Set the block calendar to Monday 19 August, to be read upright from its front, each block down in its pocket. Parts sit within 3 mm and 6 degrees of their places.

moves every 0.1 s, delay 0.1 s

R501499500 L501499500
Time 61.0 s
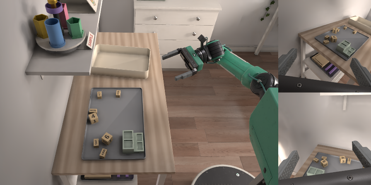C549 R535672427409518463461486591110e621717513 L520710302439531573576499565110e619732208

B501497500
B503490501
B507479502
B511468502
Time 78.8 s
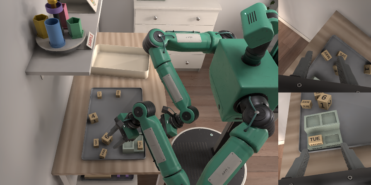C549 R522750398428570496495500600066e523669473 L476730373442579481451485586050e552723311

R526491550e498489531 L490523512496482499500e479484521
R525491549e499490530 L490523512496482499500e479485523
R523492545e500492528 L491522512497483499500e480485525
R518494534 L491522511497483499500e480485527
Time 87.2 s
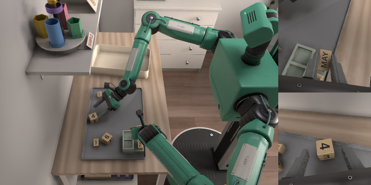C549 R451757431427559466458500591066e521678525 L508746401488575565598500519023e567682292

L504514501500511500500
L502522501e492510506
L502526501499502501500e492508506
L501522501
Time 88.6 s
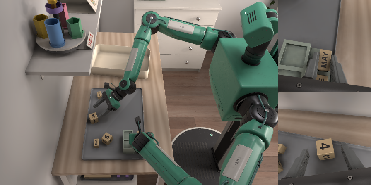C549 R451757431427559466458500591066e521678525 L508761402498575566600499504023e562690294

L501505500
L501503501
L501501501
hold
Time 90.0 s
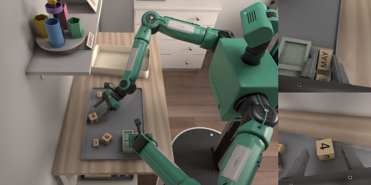C549 R451757431427559466458500591066e521678525 L508762401498575566600499504029e563691294

L501473488
L500478490
L501485494
L501492498
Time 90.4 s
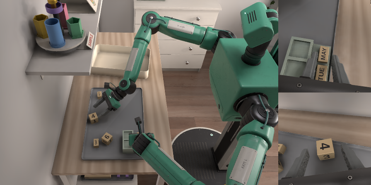C549 R451757431427559466458500591066e521678525 L508752396498575566600499504029e568688290

L501497500
hold
hold
L501496501500500500537e498496502
L501492501
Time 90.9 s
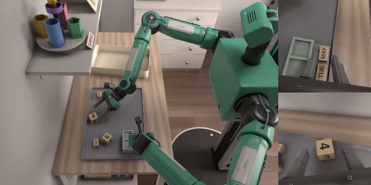C549 R451757431427559466458500591066e521678525 L508750395498575566600499504029e569687290

L501486501500501501500
L501483501499503502500
L501488500497507505500
L499494500495511508500
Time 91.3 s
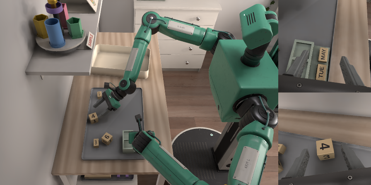C549 R451757431427559466458500591066e522678525 L508746395498575566600500502066e569685290

L498499500495514510500
L497500501495515511500
L496501501494515511500
L494502501494515511500
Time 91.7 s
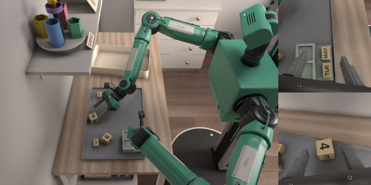C549 R451757431427559466458500591066e522678525 L507745394500580561598513483066e567684291

L493503500494515511500
L492503500494515510500e488496509
L490502501494514510500e488495509
L489503502494514511500e488495510
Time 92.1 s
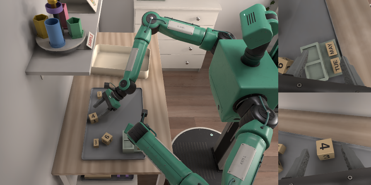C549 R451757431427559466458500591066e521678525 L504746394500585553588525460066e563683294

L489504502494515511500
L487503501494515511500
L487503501495515511500
L487503501495514511500
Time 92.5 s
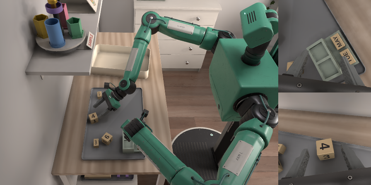C549 R451757431427559466458500591066e521678525 L498748394497589545573533440066e558682298

L487503501494514511500
L487503502494515511500
L487503502494515511500
L486503502494514511500
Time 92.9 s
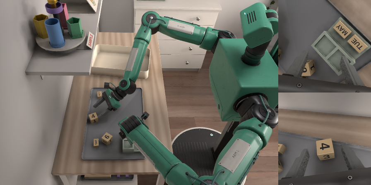C549 R451757431427559466458500591066e521678525 L492750394492592539552537423066e554682301

L486503501494514511500
L487503502494515511500
L487503501494515511500e492498509
L486503501495515510500
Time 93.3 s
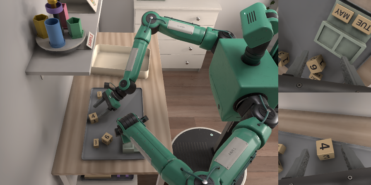C549 R451757431427559466458500591066e521678525 L486752394485593533528536411066e551682305

L487502502495515510500
L487502502494514511500
L488502502494514511500
L489502502494515511500
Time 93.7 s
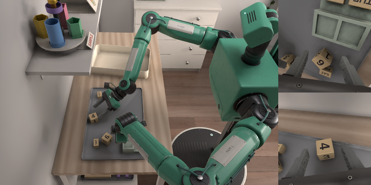C549 R451757431427559466458500591066e521678525 L480753395478593529502530405066e548681307

L490501502495515511500
L491501501495515511500
L493500501494514511500
L494500501494514511500
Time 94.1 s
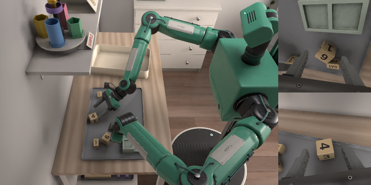C549 R451757431427559466458500591066e521678525 L475754395470591527477520405066e547682308

L495499502494515511500e498498503
L496500501495514510500e500499500
L498499501496512509500e500500500
L499499500496509507500
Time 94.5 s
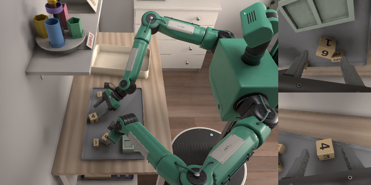C549 R451757431427559466458500591066e521678525 L472755395461589526455507411066e547681309

L500499501498505504500
hold
hold
L501498500500500500500
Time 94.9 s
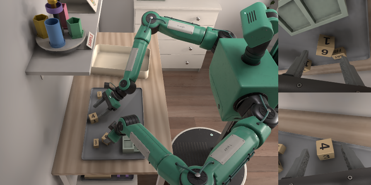C549 R451757431427559466458500591066e521678525 L472755395458587527447500415066e548681308

hold
hold
L498510503
L495522505
L493529506
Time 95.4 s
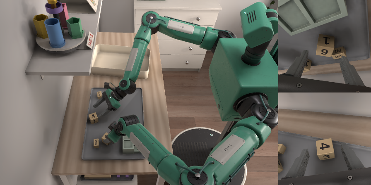C549 R451757431427559466458500591066e521678525 L471756395458587527447500415066e547682308

L492527506
L495521506
L498513503
L499505502
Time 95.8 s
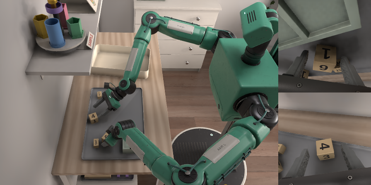C549 R451757431427559466458500591066e521678525 L468768398458587527447501415066e543688312

hold
hold
hold
L502499500500500500460
L501499500500500500460
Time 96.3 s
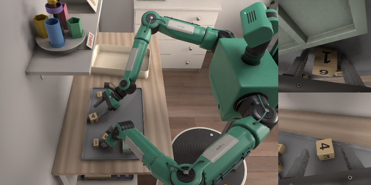C549 R451757431427559466458500591066e521678525 L467769398458587527447501415066e543689313

L501499500500500500460
L501499501500501500461
hold
hold
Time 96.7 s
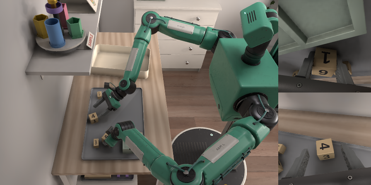C549 R451757431427559466458500591066e521678525 L467769398458587527447501416039e543689313

L501496500
L501491500500499500500
L501481501
L501470501
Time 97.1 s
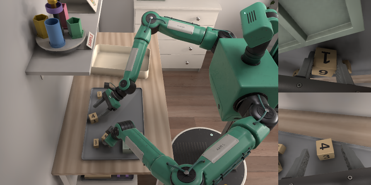C549 R451757431427559466458500591066e521678525 L467768398459587527447501415039e543688313

L501465501500499500500e502482499
L501468501501496499500e502484499
L501477501503492498500e501490500
L501487500506487498500
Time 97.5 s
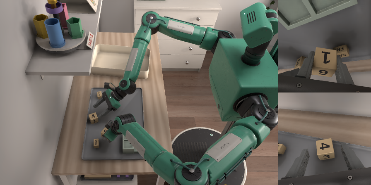C549 R451757431427559466458500591066e521678525 L467755398458587526449502414039e544682312

L502495500507483498500
L502497500508482499500
L503497501508482499500
L503498500508482498500
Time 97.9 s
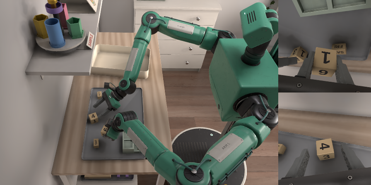C549 R451757431427559466458500591066e521678525 L468752398454585525470511405039e545681311

L504498501508483498500
L504498501509483499500
L505497501509483499500
L506498500509483499500
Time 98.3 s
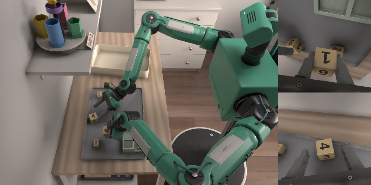C549 R451757431427559466458500591066e521678525 L469752398450583523496524403039e546684309

L506497500509483499500
L506497501509483499500e501505498
L507498501510483499500e500505500
L507497501510483499500
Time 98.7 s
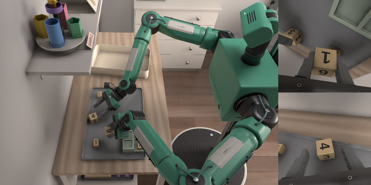C549 R451757431427559466458500591066e521678525 L471751398445581521520536409039e547686308

L508497501510483499500
L509497501510483499500
L509497501511484500500
L509496501511484500500
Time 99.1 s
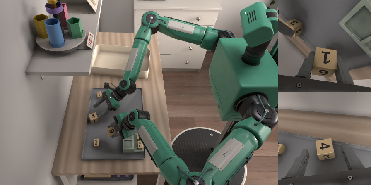C549 R451757431427559466458500591066e521678525 L474750398441579518542549423039e548690307

L509496501511484500500
L509496501511484500500
L509497501511484500500
L510497501511484500500
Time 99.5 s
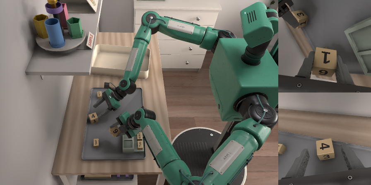C549 R451757431427559466458500591066e521678525 L477749398437576516558560445039e550694306

L510497501512484500500e501509500
L510497501512485500500e501507500
L509496501512485500500
L509496501512485500500
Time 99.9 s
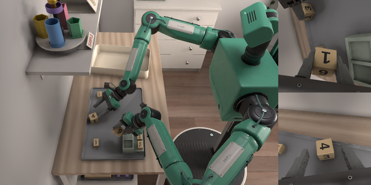C549 R451757431427559466458500591066e521678525 L481748399433573513568567471039e550698305

L509497501512485500500
L509496501512485501500
L509497501512485501500
L510496502513485501500
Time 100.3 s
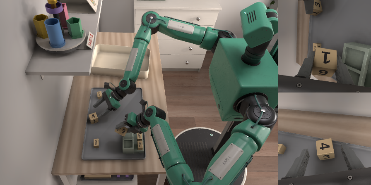C549 R451757431427559466458500591066e521678525 L484747399430570511571571499039e551703305

L510497501513485501500
L509496501513486502500
L509496501513486502500
L510497501513486501500
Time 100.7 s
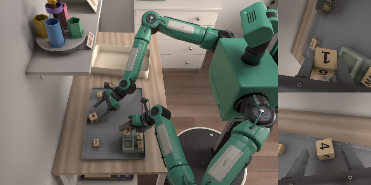C549 R451757431427559466458500591066e521678525 L488746399426567508566570528039e552708305

L509497501514486501500
L508497501514487502500e501510502
L508497501514487502500
L508496501514487502500
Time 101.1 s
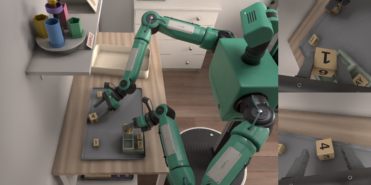C549 R451757431427559466458500591066e521678525 L492745400423563506556563554039e553713306

L507496501514487502500
L506497500514487502500
L506498500514487502500
L506497501515487503500
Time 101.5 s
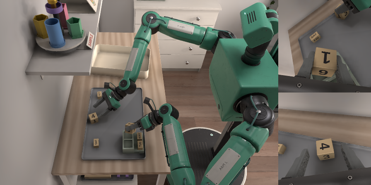C549 R451757431427559466458500591066e521678525 L494744400420560503541551576039e554719307

L506497501515487503500e499504504
L505498501515488503500e492482501
L504497500515488503500e487465500
L503497500515488502500e485460502
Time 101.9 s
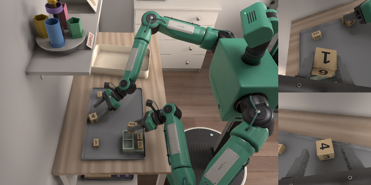C549 R451757431427559466458500591066e521678525 L496743400417555500523534591039e553719308

L503497500515489502500e486459505
L503498501515489502500e486461507
L502500501515489502500e486461510
L502504501513491502500e486459514
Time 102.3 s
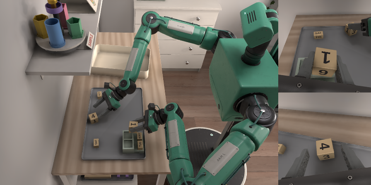C549 R451757431427559466458500591066e521678525 L497742400414551497505514599039e547702310

L501510501509494502500e485455519
L501517501504497501500e483452527
L501519501e484456530
L501516500e489470524
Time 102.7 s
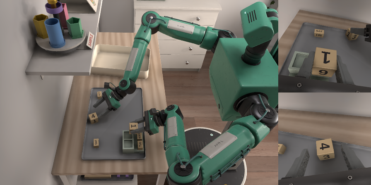C549 R451757431427559466458500591066e521677525 L497747400413549496496500600039e540684317

L501508499e494482516
L502503499e497491508
Le499498502
hold
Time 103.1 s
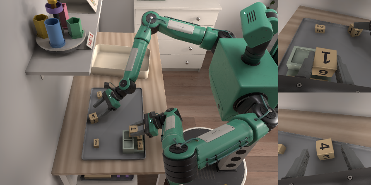C549 R451757431427559466458500591066e521677525 L497752400413549496495500600039e536674325

hold
L495499500
L490500499
L487502499500500499500
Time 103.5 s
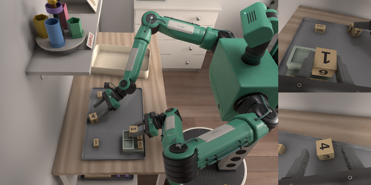C549 R451757431427559466458500591066e521678525 L496752400413549496495500600039e536675324

L487503499
L491503499
L496502500e499499502
L499503500
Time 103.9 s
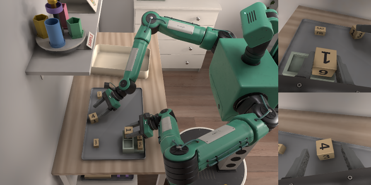C549 R451757431427559466458500591066e521678525 L491753399414550496495500600039e537675323

L500504501
L501506501e496496508
L501506500e495488514
L501503500e496489512
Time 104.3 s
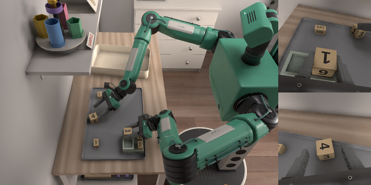C549 R451757431427559466458500591066e521678525 L490756399414550496495500600039e536675325

Le499498503
hold
hold
L501501500499500499515
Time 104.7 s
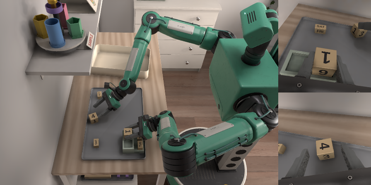C549 R451757431427559466458500591066e521678525 L490756399413550496495500600039e535672328

hold
hold
hold
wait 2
R496508497 L503496501
